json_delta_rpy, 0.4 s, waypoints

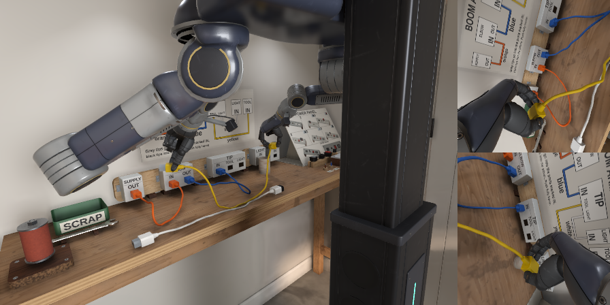R 435 -304 1045, 23 -41 -88, 86 50 0, 26, tips 15 25 124, 24 65 126, 7 66 125, -10 42 56, -22 42 51. L 370 167 1068, 21 42 -88, -89 45 0, 26, tips 15 -27 124, 23 -67 125, 6 -68 125, -10 -43 56, -22 -42 51. Base. Camera -293 467 1250, 78 -58 -21, -61 -79 -6

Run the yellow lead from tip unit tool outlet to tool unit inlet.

{"right": {"position": {"x": 24.5, "y": 26.8, "z": 20.3}, "rotation": {"roll": 0.7, "pitch": -0.4, "yaw": 16.6}, "grip": 0.11, "thumb": {"thumb_x": 2.0, "thumb_y": 17.0, "thumb_z": -4.0}, "index": {"index_x": -2.0, "index_y": -10.0, "index_z": -3.0}, "middle": {"middle_x": -0.9, "middle_y": -5.9, "middle_z": -2.0}, "ring": {"ring_x": -0.2, "ring_y": 0.2, "ring_z": -0.1}, "little": {"little_x": 0.7, "little_y": -0.8, "little_z": 0.4}}, "left": {"position": {"x": 19.9, "y": -59.4, "z": 3.1}, "rotation": {"roll": -0.1, "pitch": 0.0, "yaw": -12.3}, "grip": 0.11, "thumb": {"thumb_x": 1.2, "thumb_y": -11.6, "thumb_z": -2.2}, "index": {"index_x": -0.7, "index_y": 5.9, "index_z": -1.0}, "middle": {"middle_x": -0.3, "middle_y": 3.9, "middle_z": -0.8}, "ring": {"ring_x": -0.1, "ring_y": -0.2, "ring_z": -0.1}, "little": {"little_x": 0.4, "little_y": 0.1, "little_z": 0.2}}, "base": {"forward": 0.1, "left": -0.1, "turn_left": 0.0}}
